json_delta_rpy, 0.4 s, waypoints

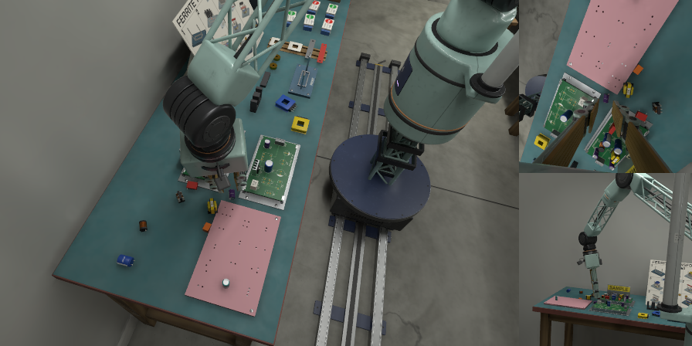R 560 634 57, -6 -23 -97, 92 37 -14, 34. Base. Camera 418 1045 772, 9 -54 -84, -96 -28 7

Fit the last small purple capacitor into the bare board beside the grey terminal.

{"arm": {"position": {"x": -4.3, "y": -1.8, "z": -29.4}, "rotation": {"roll": 0.5, "pitch": -0.3, "yaw": -0.5}, "grip": 0.13}, "base": {"forward": 0.0, "left": 0.1, "turn_left": 0.0}}
